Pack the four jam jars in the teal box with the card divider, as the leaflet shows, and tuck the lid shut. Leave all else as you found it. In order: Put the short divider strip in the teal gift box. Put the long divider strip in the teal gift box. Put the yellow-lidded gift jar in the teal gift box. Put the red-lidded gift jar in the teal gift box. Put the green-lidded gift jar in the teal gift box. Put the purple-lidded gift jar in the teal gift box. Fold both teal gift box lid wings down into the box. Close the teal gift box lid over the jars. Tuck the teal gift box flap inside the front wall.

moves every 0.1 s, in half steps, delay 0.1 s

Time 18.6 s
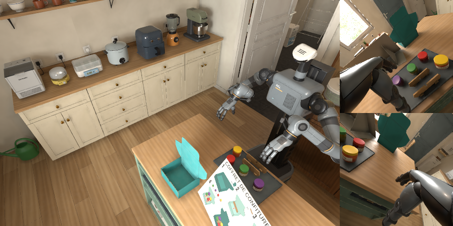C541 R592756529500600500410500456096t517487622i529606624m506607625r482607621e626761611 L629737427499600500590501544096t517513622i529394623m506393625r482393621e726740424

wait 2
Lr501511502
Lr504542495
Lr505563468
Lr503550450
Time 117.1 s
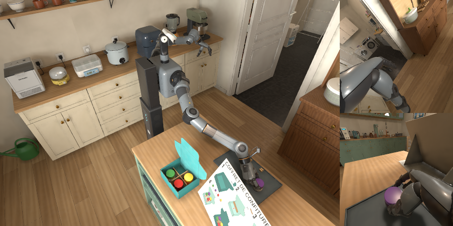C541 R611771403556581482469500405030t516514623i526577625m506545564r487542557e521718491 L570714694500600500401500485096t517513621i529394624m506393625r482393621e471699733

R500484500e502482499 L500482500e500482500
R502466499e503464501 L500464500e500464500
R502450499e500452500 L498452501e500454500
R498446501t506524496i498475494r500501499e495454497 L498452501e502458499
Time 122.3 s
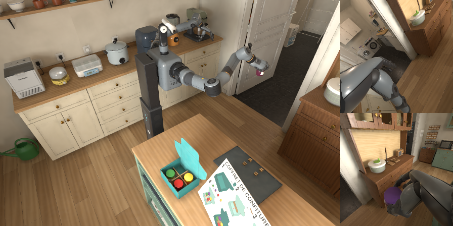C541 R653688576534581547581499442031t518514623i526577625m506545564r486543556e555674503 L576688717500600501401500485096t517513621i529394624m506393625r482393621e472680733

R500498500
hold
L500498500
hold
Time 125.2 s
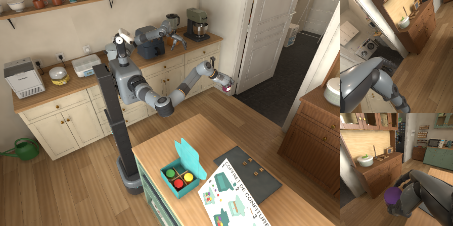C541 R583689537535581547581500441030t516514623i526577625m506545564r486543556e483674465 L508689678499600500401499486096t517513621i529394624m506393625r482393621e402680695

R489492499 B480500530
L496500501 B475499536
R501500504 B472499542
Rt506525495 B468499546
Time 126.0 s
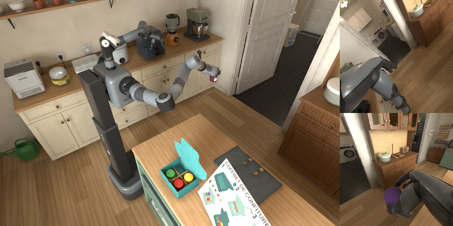C541 R562688569522581555593500463031t518514623i526577625m506545564r486543556e484674475 L454688687500600500408500461096t517513621i529394624m506393625r482393621e345680676

B453497568
R498498501 B450497570
B448497572
L496498495 B447496577
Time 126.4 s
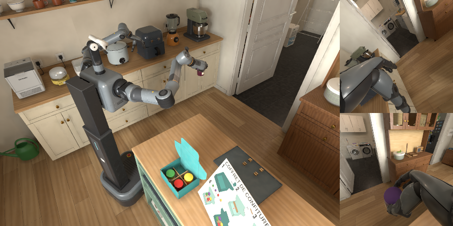C541 R540689591510581558599500483031t518514623i526577625m506545564r486543556e484673483 L410688684500600500418500443096t517513621i529394624m506393625r482393621e305680649

B445496580
B443495580
B441495581
B441495583
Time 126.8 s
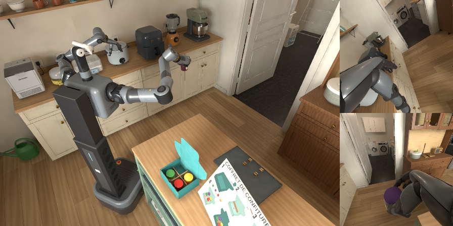C541 R509689611496581559600500508031t518514623i526577625m506545564r486543556e481673492 L360688669500600500434500425096t517513621i529394624m506393625r482393621e266680609

B440495583
Rt503525495 B440495584
B440495584
L501498497 B441495584
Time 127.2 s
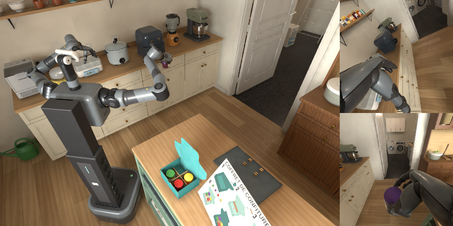C541 R473688622481581556594499533031t517514623i526577625m506545564r486543556e475673500 L314688640500600500455500410096t517513621i529394624m506393625r482393621e238680558

B441495583
B441495582
B443495580
B445495577
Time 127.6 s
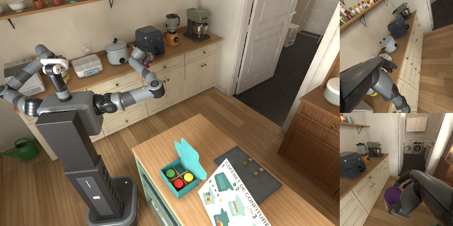C541 R434688624467581549583500556030t516514623i526577625m506545564r486543556e468673507 L276688600500600500480500402096t517513621i529394624m506393625r482393621e224680502

B447495574
L503500503 B449496570
B451496567
B453496564
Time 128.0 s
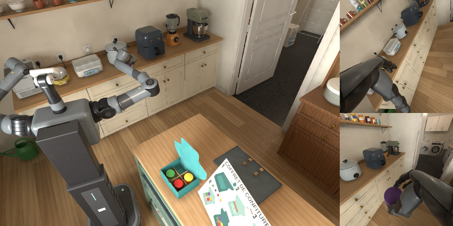C541 R401688616457581540568499573030t516514623i526577625m506545564r486543556e461673511 L252688558500600500503500400096t517513621i529394624m506393625r482393621e224680451

B455496563
B459497557
R502498499 B462497550
B465497545
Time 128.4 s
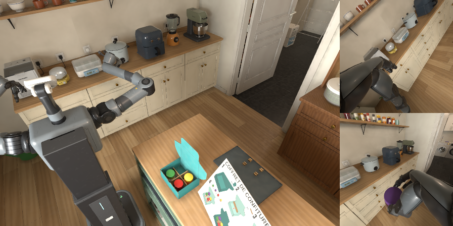C541 R374688605450581531552499585030t516514623i526577625m506545564r486543556e454673513 L240688518500600500522500402096t517513621i529394624m506393625r482393621e233680410

L504500505 B469498541
R503500501 B472498534
B475498528
B480499523
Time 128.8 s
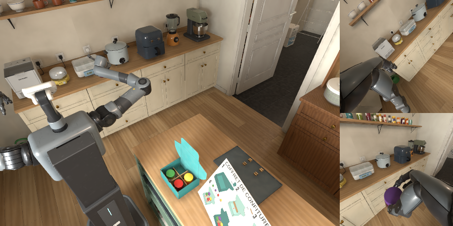C541 R358688594446581524540500592030t516514623i526577625m506545564r486543556e449674514 L236688490500600500535500407096t517513621i529394624m506393625r482393621e243680383

B484499517
R503500503 L502502506 B488499513
B492499510
B496499505
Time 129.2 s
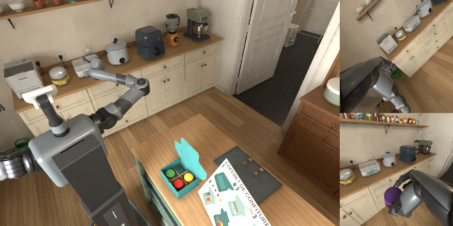C541 R352688588445581521535499594030t516514623i526577625m506545564r486543556e448675513 L237688477500600500541500409096t517513621i529394624m506393625r482393621e248680373

hold
R498500501
hold
hold
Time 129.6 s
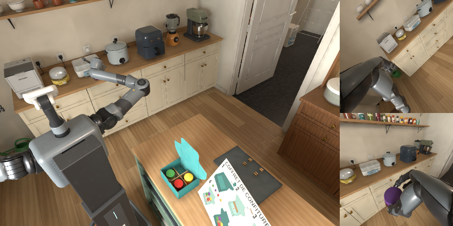C541 R352688588445581521534500594030t516514623i526577625m506545564r486543556e448675513 L237688477500600500541500409096t517513621i529394624m506393625r482393621e248680373

hold
hold
hold
hold
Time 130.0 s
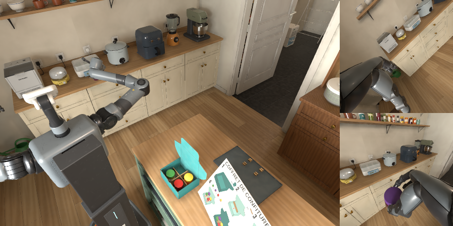C541 R352688588445581521534500594030t516514623i526577625m506545564r486543556e448674513 L237688477500600500541500409096t517513621i529394624m506393625r482393621e248680373

hold
hold
B500500498
B498500494
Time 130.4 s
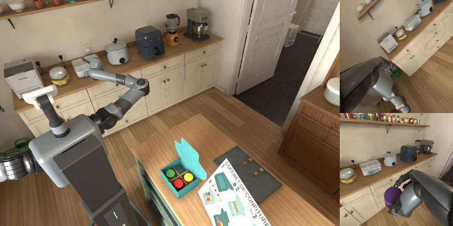C541 R351688588445581520534500594030t516514623i526577625m506545564r486543556e448674513 L237688477500600500541500409096t517513621i529394624m506393625r482393621e248680373

B496500487
Rt506525495i498476495 B494500479
R506496498 L504498499 B492500471
L504498501 B489500465
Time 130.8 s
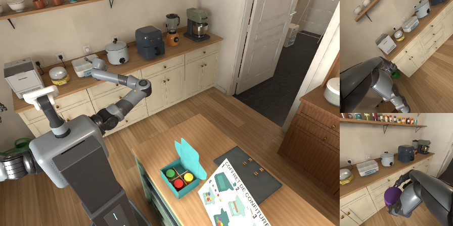C541 R361688587446581523538499592030t518514623i526577625m506545564r486543556e455675508 L241688481500600500537500407096t517513621i529394624m506393625r482393621e249680377

B487501459
L502498499 B485501452
R503498497 B484501446
B482501441
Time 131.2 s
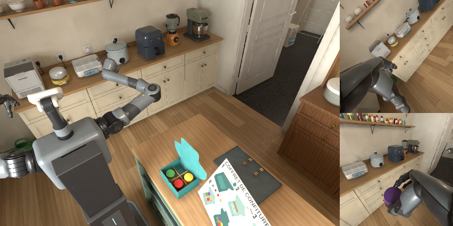C541 R388688583449581530549500587030t518514623i526577625m506545564r486543556e471675493 L256688493500600500525500403096t517513621i529394624m506393625r482393621e250680388

B481502435
L504498499 B479502430
R503496497 B477502425
B476502423
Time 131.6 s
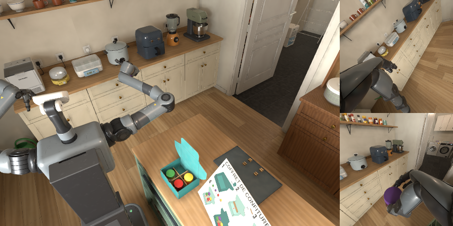C541 R427689570455581538565500576030t518514623i526577625m506545564r486543556e491675466 L280688507500600500507500400096t517513621i529394624m506393625r482393621e255680405

B476503419
Rt503525495 B474503416
B473503415
L499500498 B472503414
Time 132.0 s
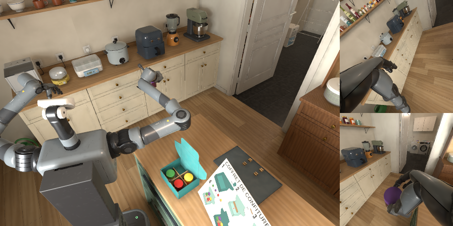C541 R471689545465581548581500559030t517514623i526577625m506545564r486543556e509676429 L314688518499600500483500401096t517513621i529394624m506393625r482393621e265680425

B472504412
B472504412
B472504414
B472504417
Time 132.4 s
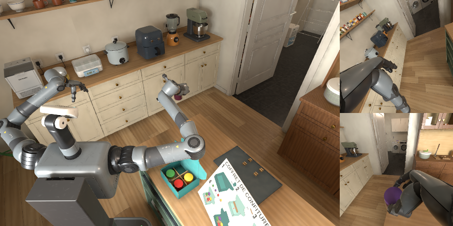C541 R513688504479581555594500535030t517514623i526577625m506545564r486543556e518676383 L354688520499600500458500409096t517513621i529394624m506393625r482393621e282680444

B472504418
B473504420
B473503421
B474503423
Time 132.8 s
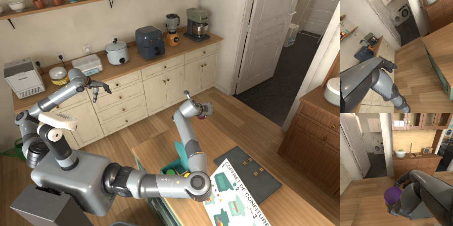C541 R541688456494581559599500510030t517514623i526577625m506545564r486543556e514676337 L391688512499600500436500423096t517513621i529394624m506393625r482393621e302680457

B475503426
B475503427
B477503432
B478503436
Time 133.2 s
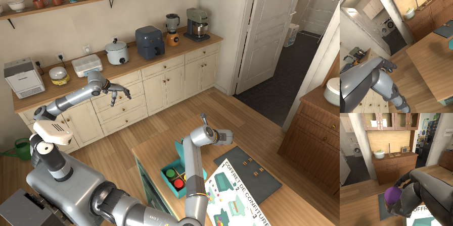C541 R554688409508581559599500487030t517514623i526577625m506545564r486543556e502676299 L421688497499600500420500440096t517513621i529394624m506393625r482393621e322680463

L496500501 B479503438
B481503443
R499498503 B483503449
B485502454
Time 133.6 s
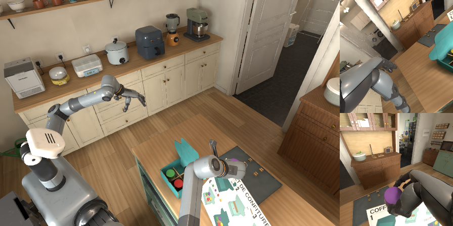C541 R557688369519581556595500469030t517514623i526577625m506545564r486543556e485676270 L443688480500600501410500456096t517513621i529394624m506393625r482393621e339680465

B486502460
L497500503 B488502465
R497498503 L497500503 B490502469
B492502475
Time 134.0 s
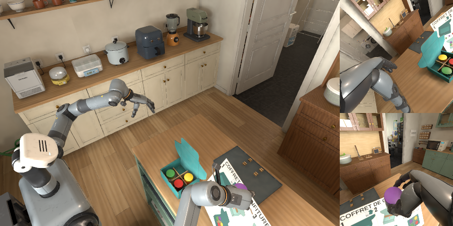C541 R555688344525581554591500458030t517514623i526577625m506545564r486543556e472675254 L454688468500600501406500466096t517513621i529394624m506393625r482393621e350680465

B493502481
R501500504 B496502487
L497500503 B498502493
R499498504
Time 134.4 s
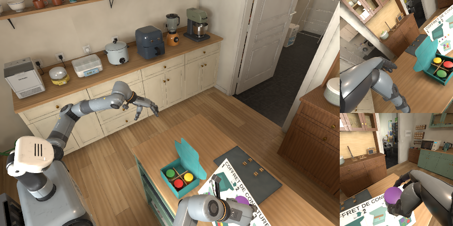C541 R554688335527581553589500455030t517514623i526577625m506545564r486543556e467675249 L457688463500600501405500470096t517513621i529394624m506393625r482393621e353680464

hold
hold
hold
hold
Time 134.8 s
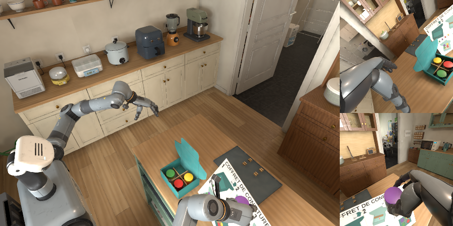C541 R554688335527581552589500454030t517514623i526577625m506545564r486543556e467675249 L457688463500600500404500470096t517513621i529394624m506393625r482393621e353680464

hold
hold
hold
R482524535 B500500500
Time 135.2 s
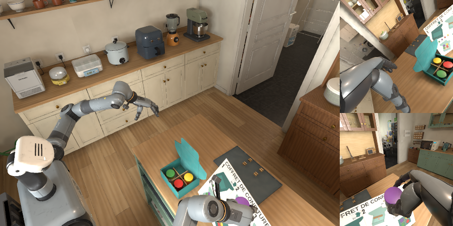C541 R554688335527581552589500454030t517514623i526577625m506545564r486543556e467675249 L458688463500600500404500471096t517513621i529394624m506393625r482393621e353680464

R464550568e521496521
R456556581e539540530
R453556586500498500500e545560536
R453558584
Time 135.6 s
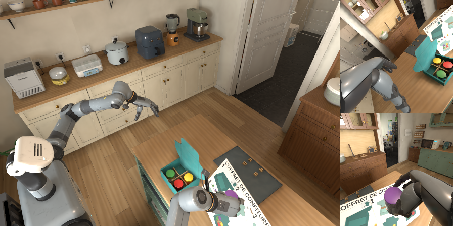C541 R545700350527581552589500454030t517514623i526577625m506545564r486543556e474680255 L458688463500600501404500471096t517513621i529394624m506393625r482393621e353680464

R451558580500498500500
R450556581
R450554581500498500500
R450554582
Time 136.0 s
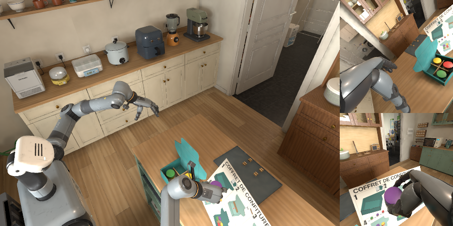C541 R535713368527581552589500455030t517514623i526577625m506545564r486543556e482695267 L458688463500600501404500471096t517513621i529394624m506393625r482393621e353680464

R454552581500498500500e523548568
R452552582e520542571
R451552580500498500500
R450550581
